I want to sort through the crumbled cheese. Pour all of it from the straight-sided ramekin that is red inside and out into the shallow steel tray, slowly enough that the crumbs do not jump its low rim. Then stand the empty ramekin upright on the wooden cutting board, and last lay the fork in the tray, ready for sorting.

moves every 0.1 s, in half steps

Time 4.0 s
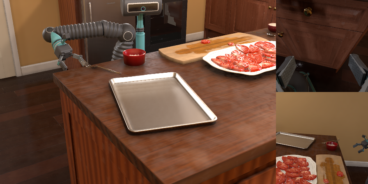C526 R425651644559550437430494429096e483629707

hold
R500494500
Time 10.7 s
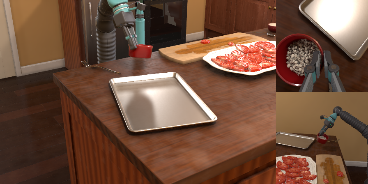C526 R497605580533584458448479417006e459608684

R527490442482468508500
R528488444480468507500
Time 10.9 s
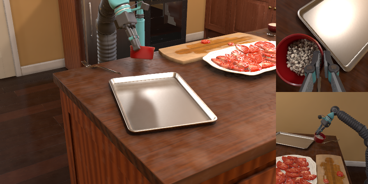C526 R499604576536583457457474414006e461609678

R528490444480468507500
R524490447479468504500
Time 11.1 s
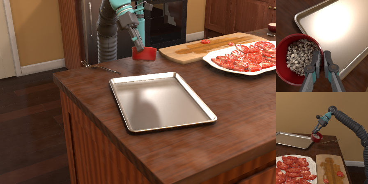C526 R503603568539580455471464411006e462610672

R524494447479470504500
R523492449477470503500
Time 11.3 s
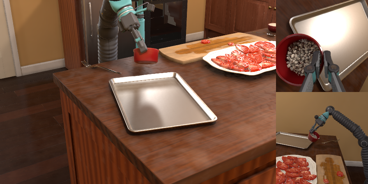C526 R505602563543577454482457411006e463612667

R524494447477470503500
R523494449476470501500
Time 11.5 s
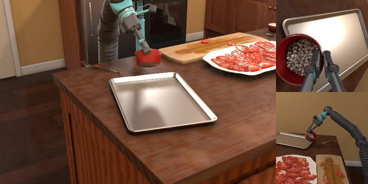C526 R508601557547574452493449414006e464614662

R523494451476470501500
R523492451475470503500
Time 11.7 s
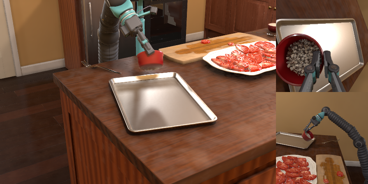C526 R511601552553570452503442419006e465616657

R523494451475470503500
R524496454476470501500
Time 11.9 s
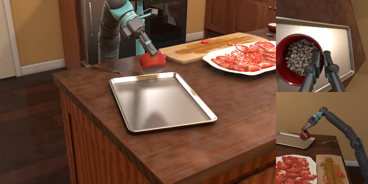C526 R513600546557566452512435425006e465619651

R518496462480476500500
R514496471487484501500
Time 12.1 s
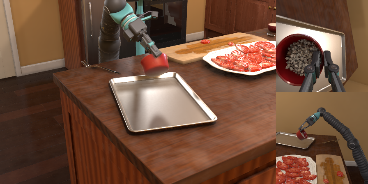C526 R516600542562563452520429432006e466622645

R505496487494492500500
R502498496498496499500
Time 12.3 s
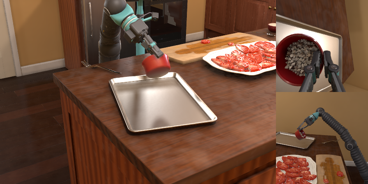C526 R517600540563562453522428434006e467624642

hold
hold
